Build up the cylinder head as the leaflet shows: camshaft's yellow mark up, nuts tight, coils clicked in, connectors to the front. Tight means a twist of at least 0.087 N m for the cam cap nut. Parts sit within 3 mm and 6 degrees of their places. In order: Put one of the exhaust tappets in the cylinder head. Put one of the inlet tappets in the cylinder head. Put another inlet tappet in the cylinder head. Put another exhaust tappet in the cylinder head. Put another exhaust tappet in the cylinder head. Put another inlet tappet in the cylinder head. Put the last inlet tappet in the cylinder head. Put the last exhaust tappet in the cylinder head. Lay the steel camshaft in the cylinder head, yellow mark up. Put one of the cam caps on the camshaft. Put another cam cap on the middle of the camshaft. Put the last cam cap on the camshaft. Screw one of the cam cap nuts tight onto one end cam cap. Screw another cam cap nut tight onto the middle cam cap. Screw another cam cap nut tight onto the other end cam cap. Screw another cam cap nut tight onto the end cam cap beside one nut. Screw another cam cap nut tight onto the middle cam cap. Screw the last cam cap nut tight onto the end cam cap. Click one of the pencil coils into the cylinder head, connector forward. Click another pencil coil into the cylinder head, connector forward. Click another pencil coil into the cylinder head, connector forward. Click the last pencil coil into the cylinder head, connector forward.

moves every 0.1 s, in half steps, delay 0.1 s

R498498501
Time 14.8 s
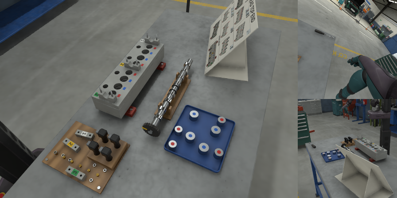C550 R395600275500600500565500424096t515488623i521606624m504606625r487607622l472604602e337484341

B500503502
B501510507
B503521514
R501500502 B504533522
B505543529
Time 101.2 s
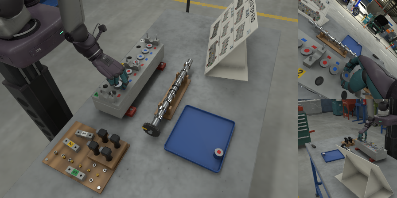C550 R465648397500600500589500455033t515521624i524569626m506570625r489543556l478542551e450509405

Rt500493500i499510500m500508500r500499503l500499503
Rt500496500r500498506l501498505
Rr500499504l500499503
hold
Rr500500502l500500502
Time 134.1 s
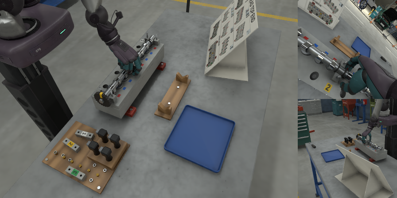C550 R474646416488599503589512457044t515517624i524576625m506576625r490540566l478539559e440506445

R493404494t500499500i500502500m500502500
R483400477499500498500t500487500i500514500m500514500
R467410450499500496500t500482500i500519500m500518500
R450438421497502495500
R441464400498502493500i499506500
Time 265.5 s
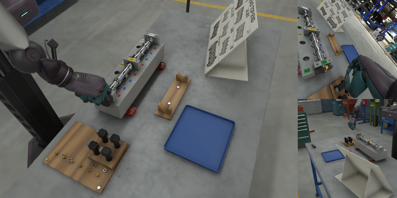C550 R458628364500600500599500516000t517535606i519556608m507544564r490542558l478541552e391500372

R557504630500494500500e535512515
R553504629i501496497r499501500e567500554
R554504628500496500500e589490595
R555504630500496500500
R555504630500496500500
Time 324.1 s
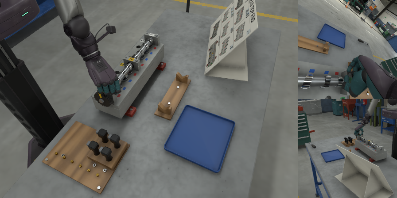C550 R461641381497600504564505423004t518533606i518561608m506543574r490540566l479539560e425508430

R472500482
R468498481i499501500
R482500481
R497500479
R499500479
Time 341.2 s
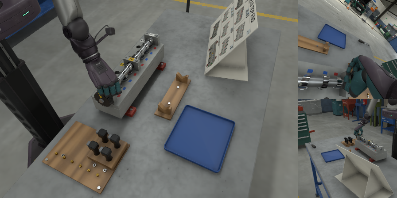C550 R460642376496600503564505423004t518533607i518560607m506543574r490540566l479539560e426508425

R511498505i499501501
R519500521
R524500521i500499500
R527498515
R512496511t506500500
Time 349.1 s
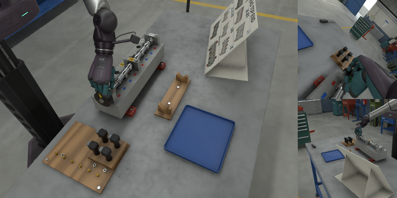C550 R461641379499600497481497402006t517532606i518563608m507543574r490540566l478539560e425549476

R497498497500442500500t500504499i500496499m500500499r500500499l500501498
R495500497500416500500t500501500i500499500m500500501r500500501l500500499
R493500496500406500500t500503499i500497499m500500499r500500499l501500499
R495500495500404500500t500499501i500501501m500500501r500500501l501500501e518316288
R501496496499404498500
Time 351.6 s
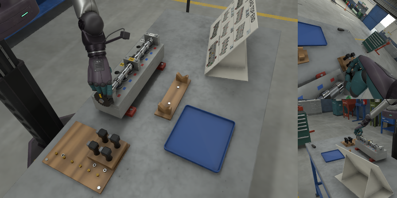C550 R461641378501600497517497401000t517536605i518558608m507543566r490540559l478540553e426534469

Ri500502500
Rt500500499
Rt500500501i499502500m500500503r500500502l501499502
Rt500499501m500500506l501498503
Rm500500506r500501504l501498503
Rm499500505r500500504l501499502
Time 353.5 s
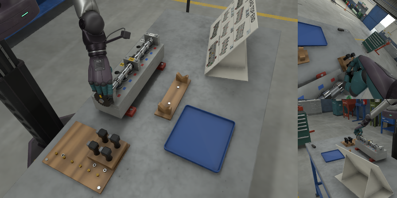C550 R461641378501600497517497401000t518536607i519559608m506544574r490540566l478539559e426534469

R496500499t500500497i501496497m500500499
Rt501509493i502488492m500500497r500501498l501500498
Rt503517489i504481488r500500497
Rt503519488i505480486m500500497r500500497l501501497
R498500501500504500500t503520488i505479486m500500497r500500497
R498500501500520500500t503520487i505479485m500500497r500500497l500500498
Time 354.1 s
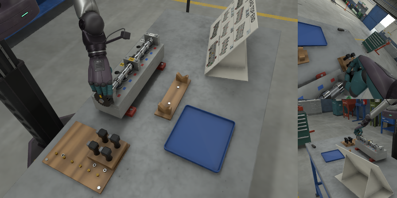C550 R461641378501600497516497401000t518537605i518557608m506544570r490540563l479540556e426534469

R498500501500540500500m500500497r500500497l500500498
R498500501500554500500m500500497r500500497l500500498
R495500503500556500500
R496502501500542500500m500500497r500501497l500501498
R496502501t504516491i504483489r500500498
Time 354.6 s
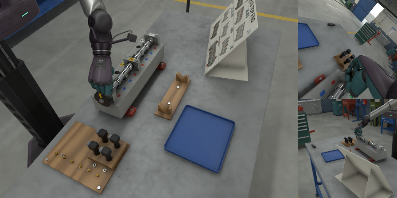C550 R461641378500600497487497401000t516537606i518557608m506544566r490540559l479540553e424549477

Rt501506497i501494497m500500501r500500501l501500500
Rt500499500i500501500l500499501
Rt500496501i500503500
Rt500495500i499504500l500500501
hold
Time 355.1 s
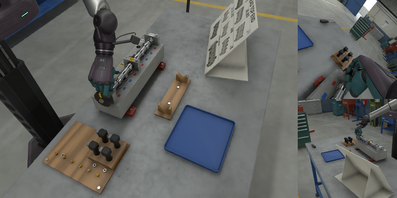C550 R461642379499600497481497402003t516534606i518560608m506544567r491540559l478540553e424551477

Rt500499500i500502500
Rt501500500m500500502r500500502l500500502
Rm500500503
Rm500500505r500500503l500500503
R498496499t501499500i500500499m500500505r499500503
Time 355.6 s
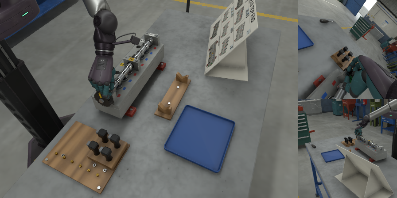C550 R461642379499600497481497402005t516532606i518562609m506544570r491540562l478540556e424551477

R498494499r499500503
R496492499m500500502r500500502l500500502
R496492499r500500502
Rm500500501
Rl500499501
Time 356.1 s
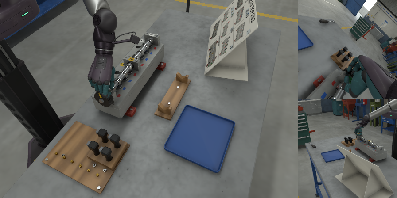C550 R461640379499600497481497402006t517532606i518562608m506543574r490540566l478539560e424550477

hold
Rl501499501
hold
R496486499t500499500i499501500
R495460497
R482440483500502500500i500501500
R456434462502508501500
R430450436502512501500e512452470
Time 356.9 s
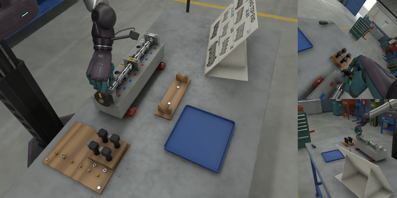C550 R460634377500600497480497402008t517531606i518563608m506544574r490540566l479539560e424544476

R411472419504514499500e526462449
R403496411502516499500e533474434
R402512409502516499500e538478423
R403528411502516499500
R407542414502514499500
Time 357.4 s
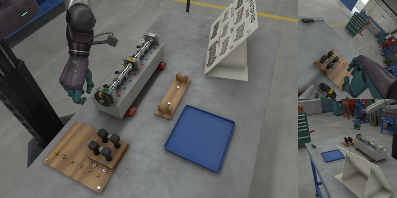C550 R441631360500600499470499405008t517531606i518564608m506544574r490540566l479539560e431537462

R411558419502512501500
R418574425500510500500
R427586432500510500500
R432596435498510499500
R442602444
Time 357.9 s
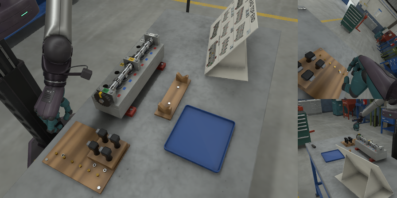C550 R424645344500600501462501408008t517531606i518564608m506544574r490540566l479539560e438540437

R451610456500506500500
R468602471
R481588485
R491560494
hold
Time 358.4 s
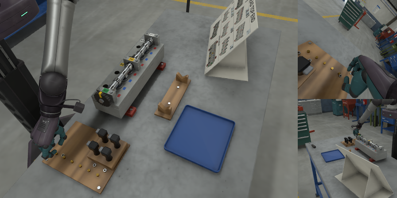C550 R416666336500600501459500409008t517531606i518564608m506544574r490540566l479539560e440553422

hold
hold
R498500499
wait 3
R501516498498504499500
R501532498498506499500
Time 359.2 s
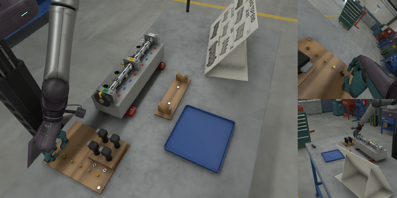C550 R416669336500600500458500409008t517531606i518564608m506544574r490540566l479539560e441555423

R501540498500506500500
R498536499
R498522499
hold
hold
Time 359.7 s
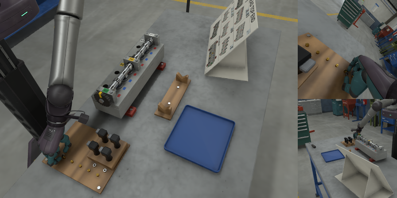C550 R417676336500600500456500410008t517531606i518564608m506544574r490540566l479539560e440563424

Rt500504500i500495500
hold
Ri500495500
Rt500502500i500495500
hold
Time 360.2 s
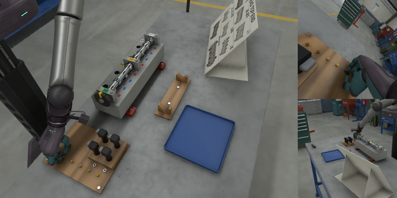C550 R417676336500600500456500410002t517535606i518559608m506543574r490540566l479539560e440563424

R498502499t500502500i500501500
Rt500499500i500499499l500500499
Rt501501499i501496498m500500497r500500497l500500498
Rl501500497
Rt501502499m500500497r500500497
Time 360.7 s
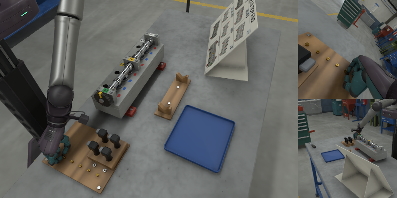C550 R417676336500600500456500410000t518535606i519557607m506544573r490540564l479539558e440563424

Rt500503499m500500497r500500497l501501497
Rm500500497
Rm500500497r500500497l500500498
Ri500496499m500500497r500501497l500500498
Rm500500497
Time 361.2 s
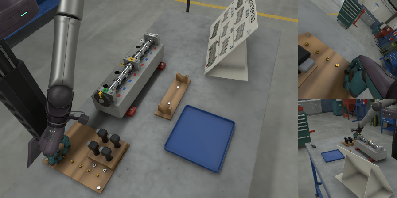C550 R417676336500600500456500410000t518536606i519557607m506544568r490540560l479540555e440563424

R499486502l500501498e500494506
R499460502m500501498r500501499e501474511
R498426499
R499394498
R498376501
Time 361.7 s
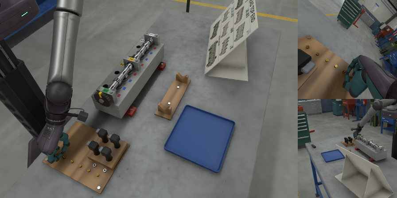C550 R417666336500600500456500410000t517535606i519556608m506545564r490542558l479540552e441555426

R504368507500498500500t500502499i500497499m500499502r500500501l500500501
R511384515500490500500l500500502
R516412519500476500500m500500502r500500502
R519442523500462500500
R522458528500454500500
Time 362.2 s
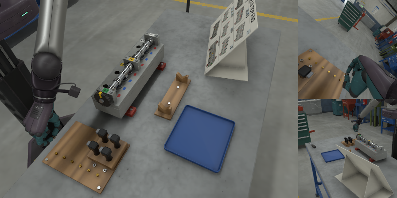C550 R420644339500600500466500406000t517535606i518556608m506544567r490542560l478540554e437532430

R525462531500452500500m500500501
R528462534500452500500
R530462535500452500500
R532464537501452498500
R535464540501452498500
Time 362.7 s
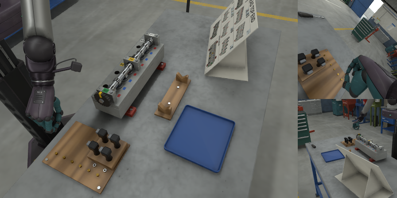C550 R425637346499600500498500400000t517535606i518556608m507544567r490542560l478540554e425508418

R536466544501452498500
R538468551500452500500
R542470560500452500500
R547474574500454500500
R553478590501454498500
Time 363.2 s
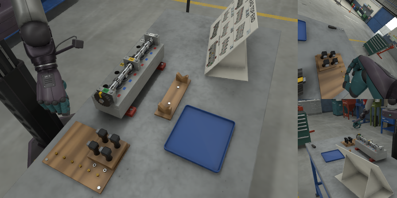C550 R434630356500600500533500405000t517535606i518556608m507544567r490542560l478540554e415496415

R559486606502458499500
R561494615502464499500
R562500621500470500500
R561502623500472500500
R561502623500472500500
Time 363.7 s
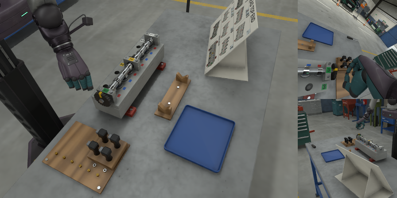C550 R447628379500600500558500418000t517535606i518556608m507544567r490542560l478540554e414494429

R561502623501472498500
R561504623502472499500
R561504623502472499500
R562502621500472500500
R560502621500472500500
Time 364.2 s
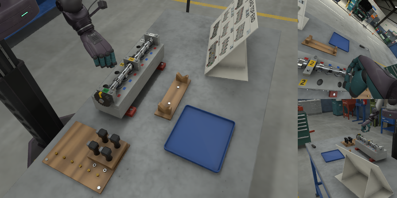C550 R462629408500600500575500433000t517535606i518556608m507544567r490542560l478540554e413497449

R561502623500472500500
R562502621500472500500
R562502621501472498500
R560502621501472498500
R559502623501472498500
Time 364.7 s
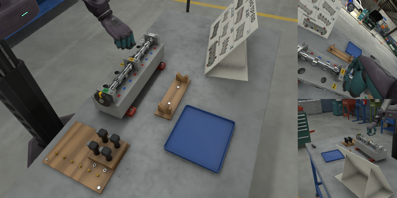C550 R475630432500600500586500449000t517535606i518556608m507544567r490542560l478540554e409504468

R562502621500472500500
R562502621500472500500
R560502619500474500500
R550506604501476498500
R537514580501482498500
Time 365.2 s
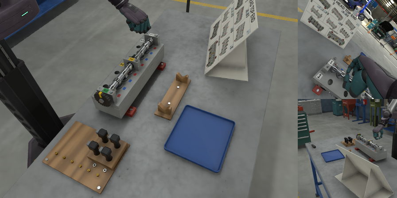C550 R488631458500600500594500467000t517535606i518556608m507544567r490542560l478540554e404515484

R522526549501488498500
R512538526
R503538511
hold
hold
